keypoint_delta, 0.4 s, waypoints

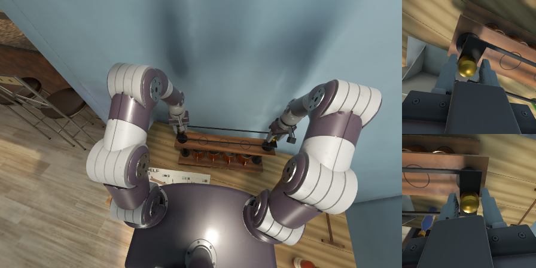R 369 641 386, 0 100 0, 99 -1 13, 40. L -106 638 437, -1 100 0, 99 1 11, 39. Base. Camera 957, 0 84 54, 100 0 0

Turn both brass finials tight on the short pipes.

R500500500506499492494499507 L500500500498501507501500492 B500500500
